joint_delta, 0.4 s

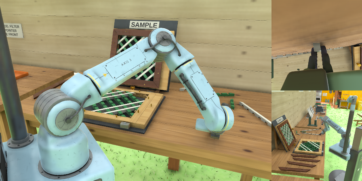R joints -10 64 -43 102 88 81 21, 655 -81 19, 55 44 -71, -63 78 0, 11. Torso joints 517. Base. Camera -24 -606 524, 45 81 -37, 87 -49 0

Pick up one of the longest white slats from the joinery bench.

R481433459503429506566489 B500500500
